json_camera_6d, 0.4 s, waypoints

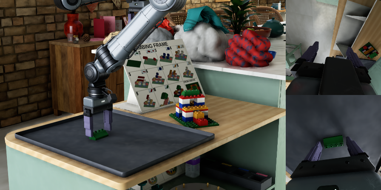R -153 122 1660, 1 97 24, -65 19 -73, 80. L -14 -312 2202, 0 97 24, 74 16 -66, 94. Base. Camera 540, 0 -97 -24
{"right": {"position": [-0.153, 0.122, 1.660], "rotation": [0.758, 0.152, -0.634, -0.652, 0.187, -0.734], "gripper": 0.080}, "left": {"position": [-0.014, -0.312, 2.202], "rotation": [0.676, -0.176, 0.716, 0.737, 0.156, -0.658], "gripper": 0.094}, "base": [0.000, 0.000, 0.000]}

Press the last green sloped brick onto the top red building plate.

{"right": {"position": [-0.153, 0.128, 1.661], "rotation": [0.757, 0.152, -0.636, -0.654, 0.186, -0.734], "gripper": 0.080}, "left": {"position": [-0.014, -0.312, 2.202], "rotation": [0.676, -0.177, 0.716, 0.737, 0.155, -0.658], "gripper": 0.094}, "base": [0.000, 0.000, 0.000]}
